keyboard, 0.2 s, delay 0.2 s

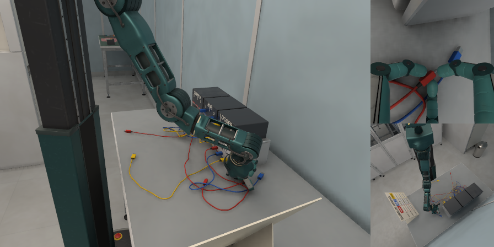R 257 588 774, 47 81 35, 84 -30 -44, 21, tips 0 -19 137, 16 9 136, -16 9 136. Base. Camera 596, 1 42 91, 100 -3 0

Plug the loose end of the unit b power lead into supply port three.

> a3 s2 middle -1 1 0 B 0 0 0.1
